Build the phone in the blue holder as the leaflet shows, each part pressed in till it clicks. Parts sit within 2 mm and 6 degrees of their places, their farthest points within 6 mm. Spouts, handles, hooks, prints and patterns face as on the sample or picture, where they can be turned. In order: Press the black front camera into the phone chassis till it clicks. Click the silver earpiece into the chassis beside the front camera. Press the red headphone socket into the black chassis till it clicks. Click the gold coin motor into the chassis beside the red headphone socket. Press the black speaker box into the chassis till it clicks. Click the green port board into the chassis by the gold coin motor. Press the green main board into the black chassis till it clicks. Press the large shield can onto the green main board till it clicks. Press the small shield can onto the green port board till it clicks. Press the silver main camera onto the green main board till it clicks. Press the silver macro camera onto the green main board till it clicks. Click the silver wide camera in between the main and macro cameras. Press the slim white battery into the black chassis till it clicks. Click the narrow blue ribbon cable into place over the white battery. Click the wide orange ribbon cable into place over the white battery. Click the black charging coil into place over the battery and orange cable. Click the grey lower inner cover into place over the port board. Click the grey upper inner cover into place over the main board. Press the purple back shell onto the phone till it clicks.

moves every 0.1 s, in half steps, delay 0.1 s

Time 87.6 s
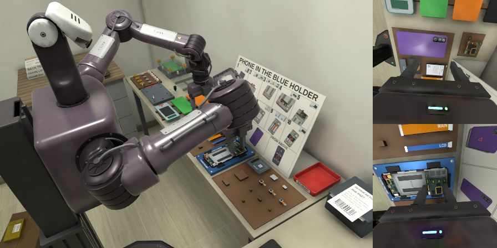C536 R529675447502600497589500545040e517580379 L501659500500600500589500546081e431565507

hold
R496500500
hold
R498500498502500502500
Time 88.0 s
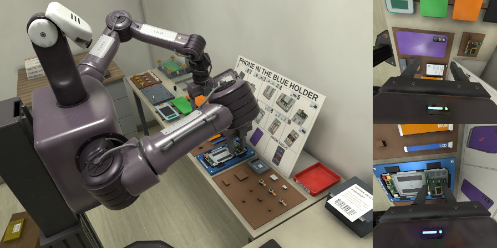C536 R529676447502600497589500545040e516581379 L501659499500600500589500546081e431565507

R500500498504500504500
R500500496504500502510
R498500496502500500505
hold
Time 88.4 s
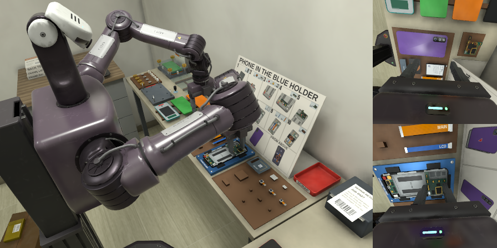C536 R529676447501600500589499545040e517581377 L501659499500600500589500546081e431565507

R500500498
R502500498
hold
hold
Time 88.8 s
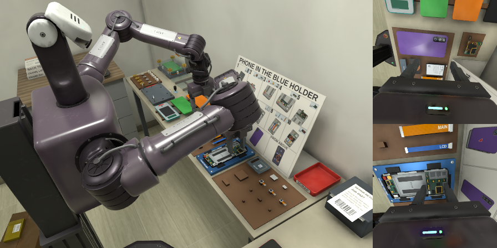C536 R529676447501600500589500545045e517581378 L501659500500600500589500546081e431565507

R500496496
R500494496502500502500
hold
R498496498
hold
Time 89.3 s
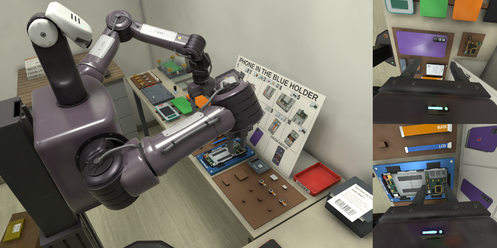C536 R529675447500600500589500545045e518581377 L501659499500600500589501546081e431565507

R498498498500500500460
R498498496500500500460
R500498496500500500460
hold
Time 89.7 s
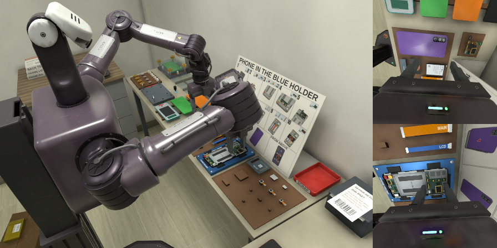C536 R529675447500600500589500545045e518581377 L501659500500600500589500546081e431565507

R498498498500500500460
R498500498
hold
hold
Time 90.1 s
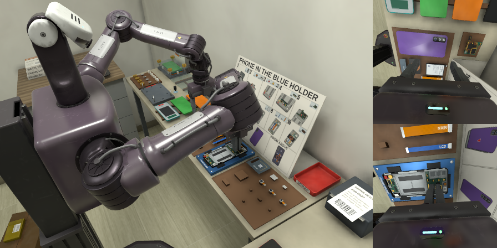C536 R529675447500600500589500545000e518581377 L501659499500600500589500546081e431565507

hold
R498502496
R498508496
R500514496
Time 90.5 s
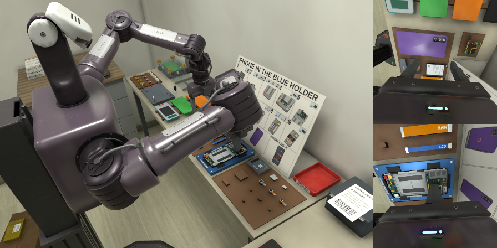C536 R529675447500600500589500545000e518581377 L501659499500600500589500546081e431565507

R500518496
R500526496
R500528496
hold
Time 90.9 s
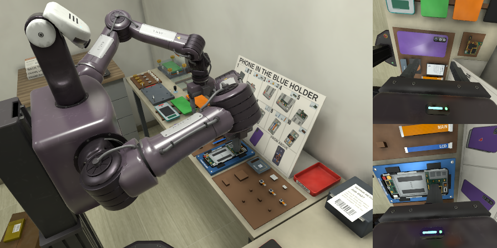C536 R529676447500600501589499545000e518582377 L501659499500600500589500546081e431565507

hold
R500512496
R500498496
R500488496
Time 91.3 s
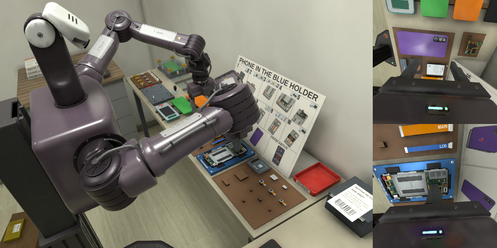C536 R529676447500600500589500545000e518582377 L501660499500600500589501546081e431565507

R502480494502500500523
R507478480
R520482461e506484474
R538488440
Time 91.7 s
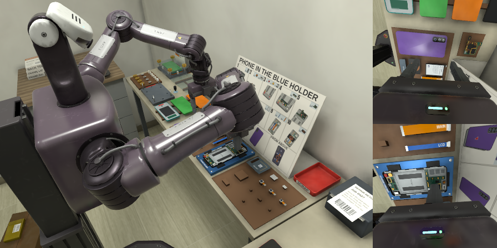C536 R530673445500600500589500545002e518580375 L502659500500600500589500546081e431565507

R554490425
R557492418
R555498419
R555504419
